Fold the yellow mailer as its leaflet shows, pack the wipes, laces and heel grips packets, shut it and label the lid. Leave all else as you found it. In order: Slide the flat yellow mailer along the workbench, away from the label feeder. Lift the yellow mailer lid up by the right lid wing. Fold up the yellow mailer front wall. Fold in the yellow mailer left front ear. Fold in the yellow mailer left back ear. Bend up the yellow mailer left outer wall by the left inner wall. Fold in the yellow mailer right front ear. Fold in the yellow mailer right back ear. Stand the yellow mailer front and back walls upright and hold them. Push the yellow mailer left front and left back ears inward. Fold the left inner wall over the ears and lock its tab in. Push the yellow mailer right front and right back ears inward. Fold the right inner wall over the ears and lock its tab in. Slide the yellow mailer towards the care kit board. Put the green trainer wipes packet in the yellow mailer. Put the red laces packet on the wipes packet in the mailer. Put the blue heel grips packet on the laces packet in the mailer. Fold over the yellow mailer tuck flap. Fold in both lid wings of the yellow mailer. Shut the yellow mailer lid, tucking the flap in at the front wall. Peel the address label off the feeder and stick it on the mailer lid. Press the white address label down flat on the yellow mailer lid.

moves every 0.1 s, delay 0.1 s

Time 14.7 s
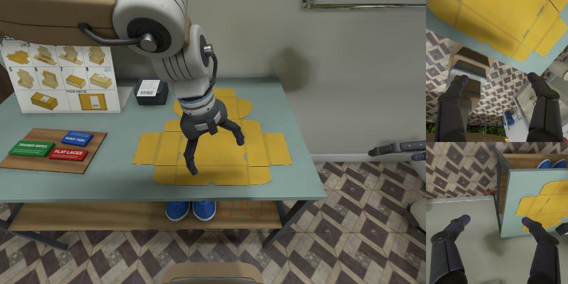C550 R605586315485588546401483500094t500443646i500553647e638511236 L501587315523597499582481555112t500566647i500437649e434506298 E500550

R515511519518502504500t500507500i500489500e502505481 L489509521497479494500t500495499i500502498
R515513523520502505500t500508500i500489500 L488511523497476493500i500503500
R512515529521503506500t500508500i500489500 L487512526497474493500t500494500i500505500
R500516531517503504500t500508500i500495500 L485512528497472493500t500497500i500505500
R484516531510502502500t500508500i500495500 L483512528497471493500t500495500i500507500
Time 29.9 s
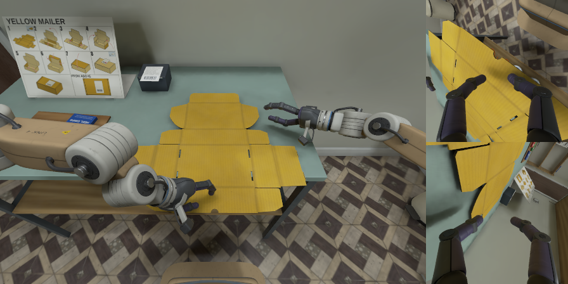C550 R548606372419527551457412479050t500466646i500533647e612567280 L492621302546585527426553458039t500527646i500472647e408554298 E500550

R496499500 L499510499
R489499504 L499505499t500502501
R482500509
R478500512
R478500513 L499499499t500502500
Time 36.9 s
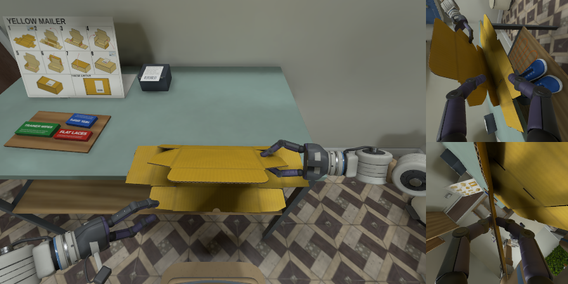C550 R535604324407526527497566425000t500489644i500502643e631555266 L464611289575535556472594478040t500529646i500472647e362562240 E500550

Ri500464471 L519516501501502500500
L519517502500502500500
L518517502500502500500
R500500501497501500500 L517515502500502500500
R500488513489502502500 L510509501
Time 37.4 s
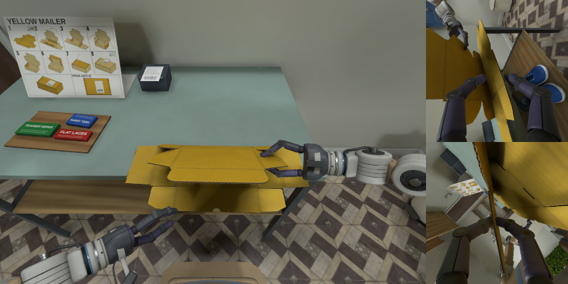C550 R535605324407526526497566425000t500489644i500502643e630555266 L473621289576534555473594480040t500529646i500472647e369574245 E500550

R500477527480502504500
R499474535476503505500
R499477537475503505500
R500483534475504505500
R500488532475505505500
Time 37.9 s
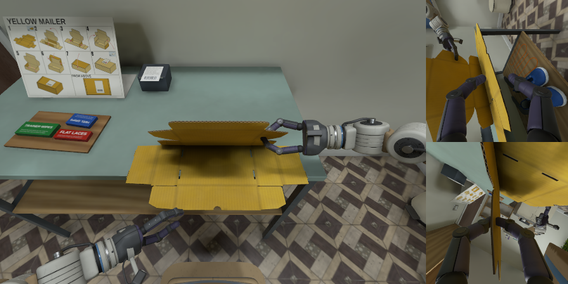C550 R535595338406527521490538408000t500490644i500502643e626552274 L476624290577534554472594480040t500529646i500472647e372577246 E500550

R499493529476506505500
R499495528476508505500t500525485i500467475
R498498524477510504500t500520490i500474483
R498500521479511504500t500514494i500481489
R498500512488507502500t500511495i500485492
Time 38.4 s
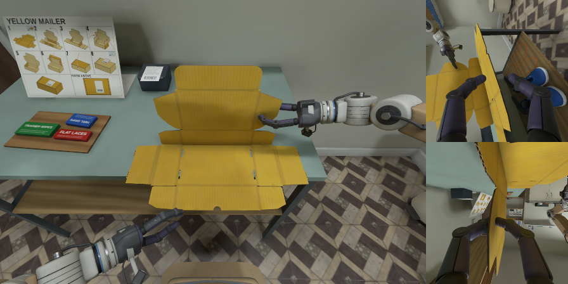C550 R535591353406527520477493403000t500489644i500502642e617553284 L476624290577534554472594480040t500529646i500472647e372577246 E500550

R499500503496503501500t500509496i500488494
R500499499t500508497i500491496
Rt500507497i500493497
Rt500505498i500496498
Rt500502499i500498499
Rt500499500i500501500
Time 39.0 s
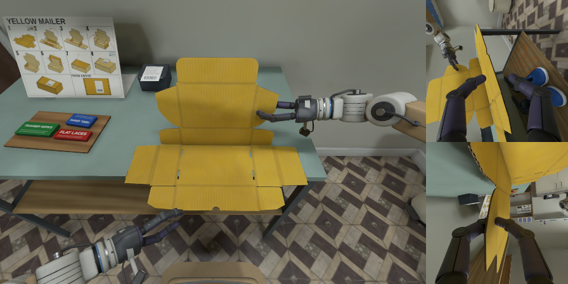C550 R534592357407527523471482406000t500488645i500502643e615554285 L476624290577534554472594480040t500529646i500472647e371577246 E500550

Rt500497500i500503500
Rt500495500i500505500
Rt500488500i500518502
Rt500490500i500517503
hold
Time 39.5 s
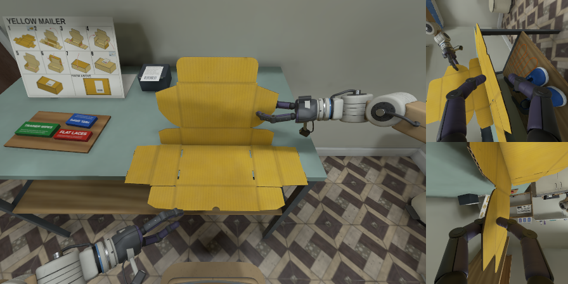C550 R534592357407527523471482406011t500481646i500508643e615554285 L476624290577534554472594480040t500529646i500472647e372577245 E500550

Ri500507502
hold
hold
hold
R498500508490506502500
R498502516481512505500
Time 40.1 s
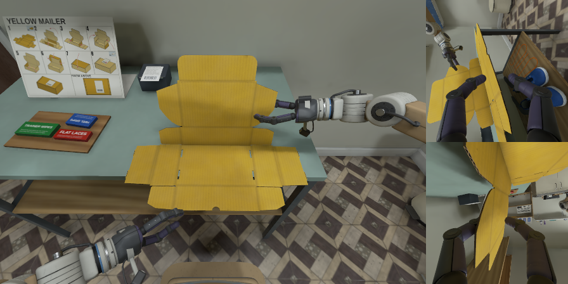C550 R534592357407527523471482406032t500474646i500522647e615554285 L476624290577534554472594480040t500529646i500472647e372577245 E500550

R506503514479513506500t500502500
R519503506483510505500
R535501495490506503500
R541499485495503501500i500501500
R532498481488504500500
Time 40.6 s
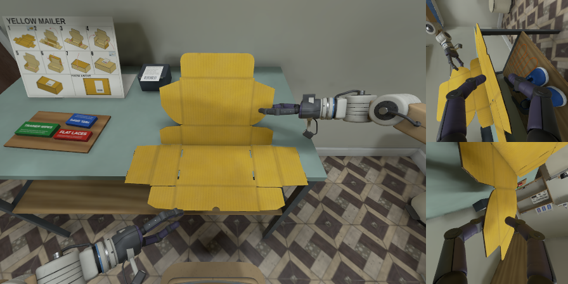C550 R542593362409528531459453422030t500476646i500522647e616556283 L476624290577534554472594480040t500529646i500472647e372577245 E500550

R516497482479506500500t500499500i500502500e514488490
R505498484474507500500e509486496
R501498485473507500500e504491499
R501498485472507500500i500501500e501494501
R501498485472507500500t500499500i500501500e500491503
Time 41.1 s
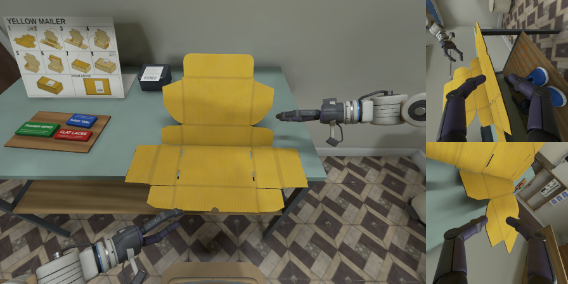C550 R551594353413539529451428450033t500475646i500524647e624551276 L476624290577534554472594480040t500529646i500472647e372577246 E500550

R501498485472507500500i500501500
R500498485473507500500t500498500i500502500
R493499484474507498500
R484503484478505495500i500502500
R468508485486501490500
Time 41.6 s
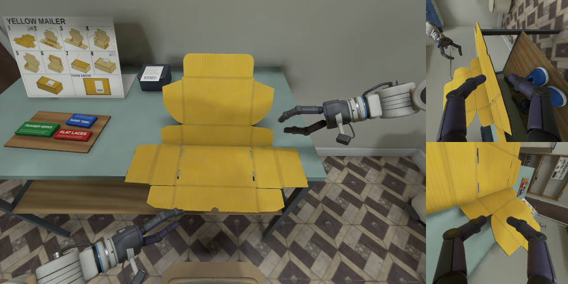C550 R551594345416552518447415498036t500473646i500526647e624547278 L476623290577534554472594480040t500529646i500472647e371577246 E500550

R456511486494497486500t500499500
R450513487497495484500i500501500
R449513487498496484500
R450515491499497487500
R450517494499498490500
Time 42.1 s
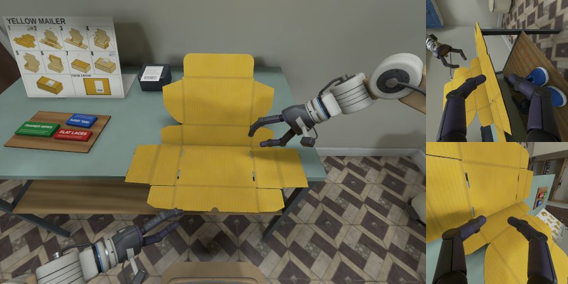C550 R529601338431572507428431508039t500472646i500527647e612546290 L476624290577534554472594480040t500529646i500472647e372577245 E500550

R454516498500499492500
R460514501500500494500
R464513501500500496500
R471511500500500497500
R484505500
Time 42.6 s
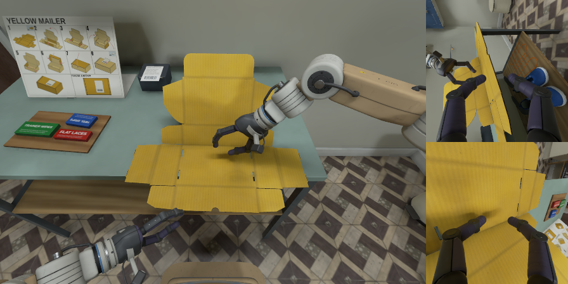C550 R506610337442581504419442507039t500472646i500528647e589547300 L476624290577534554472594480040t500529646i500472647e372577245 E500550

hold
R501499499
hold
hold
hold
